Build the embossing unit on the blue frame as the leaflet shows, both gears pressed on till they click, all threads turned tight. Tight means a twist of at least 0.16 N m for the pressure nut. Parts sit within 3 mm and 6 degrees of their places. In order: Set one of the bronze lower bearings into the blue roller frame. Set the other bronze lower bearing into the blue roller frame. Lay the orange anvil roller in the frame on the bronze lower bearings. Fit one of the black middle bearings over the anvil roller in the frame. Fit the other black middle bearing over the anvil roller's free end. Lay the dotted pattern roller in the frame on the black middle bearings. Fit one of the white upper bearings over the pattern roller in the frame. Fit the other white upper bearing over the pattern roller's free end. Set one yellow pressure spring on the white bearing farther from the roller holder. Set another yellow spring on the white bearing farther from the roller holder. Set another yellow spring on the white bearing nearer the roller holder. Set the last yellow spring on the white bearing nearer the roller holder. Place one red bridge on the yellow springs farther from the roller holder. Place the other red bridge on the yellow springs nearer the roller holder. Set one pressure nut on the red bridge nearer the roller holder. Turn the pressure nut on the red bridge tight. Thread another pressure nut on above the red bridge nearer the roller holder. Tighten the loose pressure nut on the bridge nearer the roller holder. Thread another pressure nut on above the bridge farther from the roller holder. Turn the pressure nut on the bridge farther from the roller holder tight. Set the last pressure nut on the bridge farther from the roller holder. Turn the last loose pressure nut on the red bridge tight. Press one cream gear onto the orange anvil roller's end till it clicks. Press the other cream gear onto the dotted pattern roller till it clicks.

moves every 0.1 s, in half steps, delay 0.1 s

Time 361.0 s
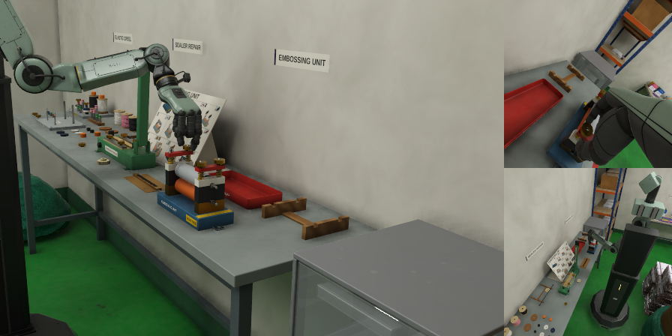C515 R454589635500600500566500425024t520527648i520588651m508553590r487549580e347543633

R479500488i499496499
R507500490i500498499
R528502495i500499500
R538500504
R534498511
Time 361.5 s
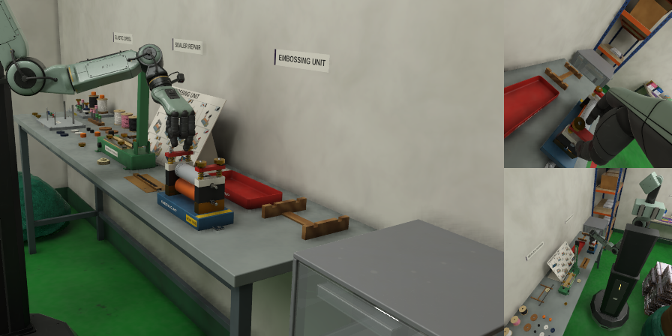C515 R451589632500600500565500424023t520527648i520585650m508553590r487549580e345544632

R519498511
hold
hold
hold
hold
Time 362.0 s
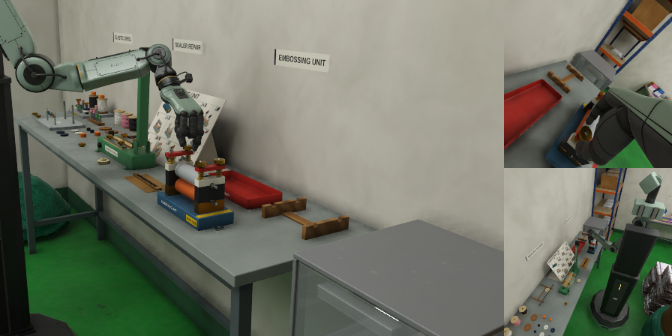C515 R456589634500600500565500424023t520527648i520585650m508553590r487549580e350542633

R501500498
R501502498
R501502498
hold
hold
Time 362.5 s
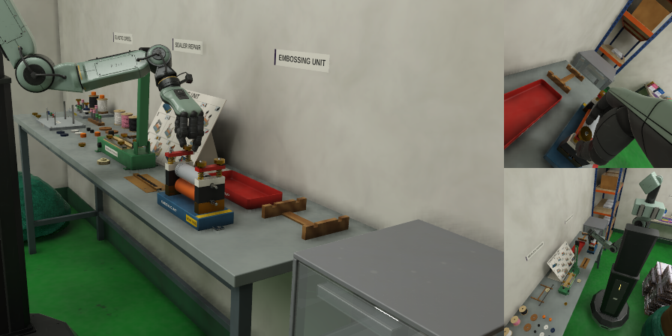C515 R456589634500600500565500424023t520527648i520585650m508553590r487549580e350542633

hold
R502500501500472500500
R500500500500442500500
R497500497500434500500
R499498497501436498500
R500500500501436498500
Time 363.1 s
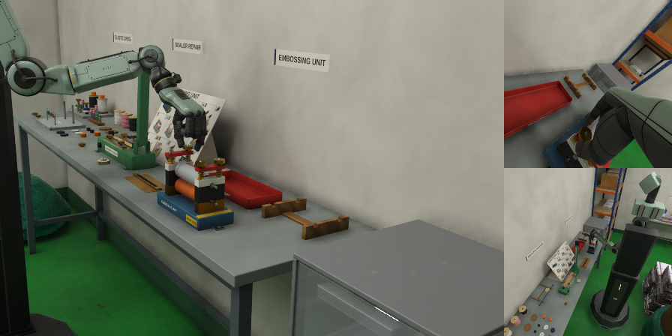C515 R457589634500600499587500450023t520527648i520585650m508553590r487549580e345545629

R500502500500438500500
R500500500500440500500
R500500500502440501500
R499500497502440501500
R499500497503440499500
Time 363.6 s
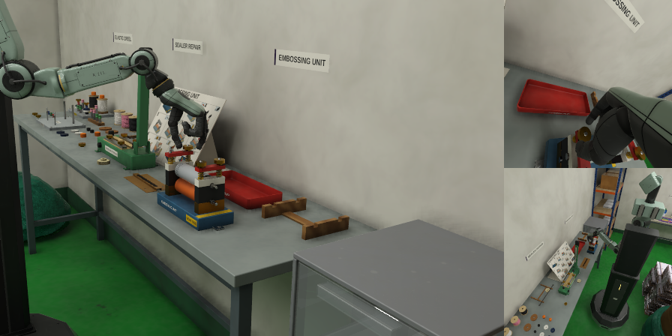C515 R457590634500600499600500507023t520527648i520585650m508553590r487549580e342546624

R501500498503440499500
R501500498500442500500
R500500500500460500500
R499500502
R497500501
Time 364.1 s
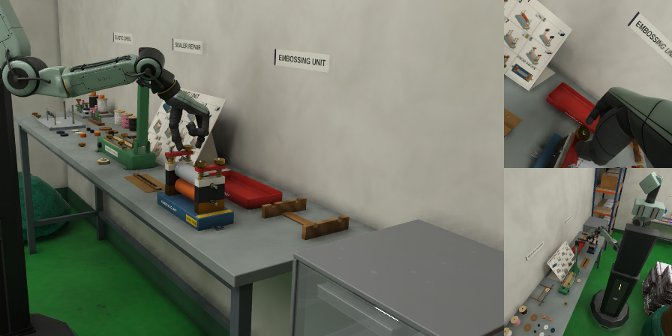C515 R457590634501600500583500556023t520527648i520585650m508553590r487549580e349543620

hold
Rt499503500i500496500
Rt500506500i501492500
Rt499510500i501490500
Rt500506500i501489500
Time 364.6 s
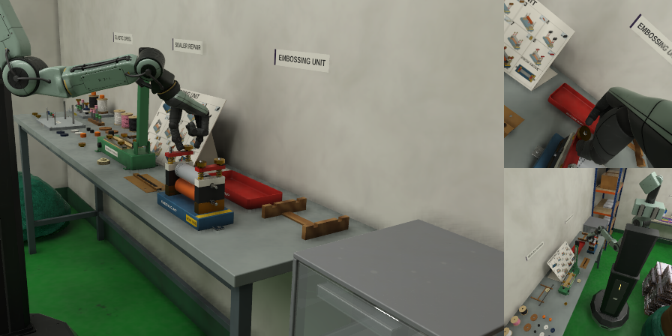C515 R456590634501600500583500556019t520530648i520582650m508553590r487549580e349543620

R499500502t501505499i501496499m500500499r500500499
Rt502518494i503484493m500500496r500500497
Rt503533488i505471487r500500496
Rt504536486i506468485m500500496
R501498503500498500500t504538485i506467485m500500496r500500497
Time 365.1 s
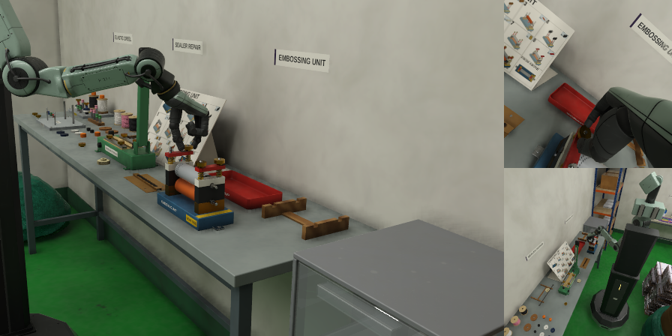C515 R456590634500600500583500556012t519533648i521574649m508553587r487549577e349543620

R502498501t505538485m500500496r500500497
Rt507537485i506467485m500500496r500500497
Rm500500496r500501497
Rm500500496r500501497
R502498501500502500500
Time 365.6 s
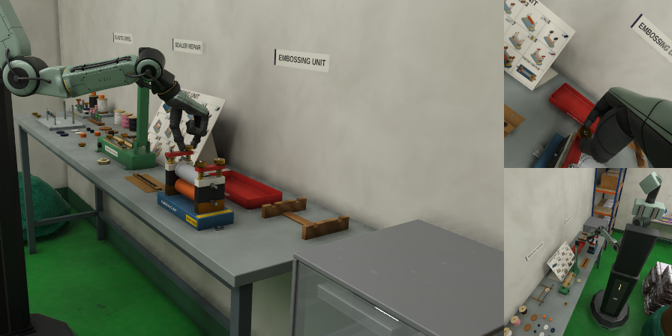C515 R456590634500600500582500557010t516534648i522574649m508553581r487549572e349543620

R502498501500522500500t510537485m500501497r500501497
R503500499500548500500
R500500500500560500500
R499500502500562500500t509538485i506468486m500500499r500501498
R501500503499562497500
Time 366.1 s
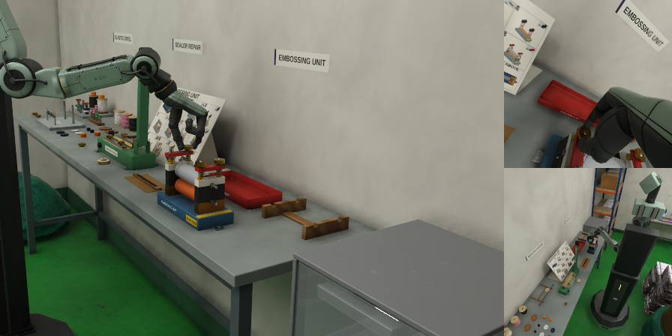C515 R456590634499600500595500531011t518534648i521574649m509554577r487550569e344545622

R501498503499562497500
R501500503500562500500
R503500503500562500500
R502500505498560499500
R502500505498562499500
